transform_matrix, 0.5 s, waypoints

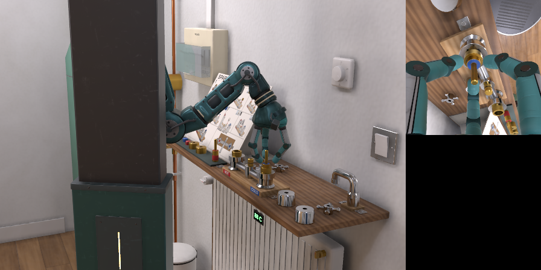R 101 -359 1059, 4 3 -100, 37 93 4, 34, tips 0 -25 152, 21 12 152, -23 13 153. Base. Camera -1248 -334 1458, 96 11 -24, 12 -99 0
matrix: -0.930 0.365 0.038 0.101 0.367 0.930 0.027 -0.359 -0.025 0.039 -0.999 1.059; gripper: 0.034; thumb: 0.000 -0.025 0.152; index: 0.021 0.012 0.152; middle: -0.023 0.013 0.153
base: 0.000 0.000 0.000

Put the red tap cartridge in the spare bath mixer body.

matrix: -0.930 0.365 0.038 0.108 0.366 0.930 0.027 -0.355 -0.025 0.039 -0.999 1.092; gripper: 0.035; thumb: 0.000 -0.026 0.152; index: 0.022 0.013 0.152; middle: -0.023 0.013 0.152
